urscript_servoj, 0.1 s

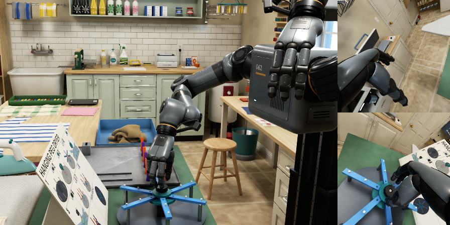R joints 40 54 -65 127 38 -57 36, 469 -20 121, -2 0 -100, 68 73 -1, 48, tips 16 14 124, 26 79 125, 6 79 125, -13 40 66. L joints 69 147 -38 144 108 -79 71, 362 397 481, -1 0 -100, -73 -69 0, 96, tips 17 13 122, 29 -106 123, 6 -107 125, -18 -107 121. Torso joints 803. Base. Camera 808 1005 605, -31 -92 -24, -95 32 2
servoj([0.7006, 0.9414, -1.1264, 2.2082, 0.6714, -0.9881, 0.6205]) # right
rq_move(127) # right
set_thumb([0.016, 0.014, 0.124]) # right
set_index([0.026, 0.079, 0.125]) # right
set_middle([0.006, 0.079, 0.125]) # right
set_ring([-0.013, 0.040, 0.066]) # right
servoj([1.2050, 2.5589, -0.6580, 2.5132, 1.8854, -1.3746, 1.2464]) # left
rq_move(0) # left
set_thumb([0.017, 0.013, 0.122]) # left
set_index([0.029, -0.106, 0.123]) # left
set_middle([0.006, -0.107, 0.125]) # left
set_ring([-0.018, -0.107, 0.121]) # left
set_torso([0.803])
set_base([0.000, 0.000, 0.0000])

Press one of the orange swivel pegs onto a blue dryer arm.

servoj([0.7078, 0.9831, -1.1138, 2.2292, 0.7267, -0.9658, 0.5703]) # right
rq_move(157) # right
set_thumb([0.016, 0.023, 0.124]) # right
set_index([0.026, 0.072, 0.125]) # right
set_middle([0.006, 0.072, 0.125]) # right
servoj([1.2063, 2.5601, -0.6576, 2.5145, 1.8865, -1.3749, 1.2465]) # left
set_base([0.000, 0.000, 0.0002])
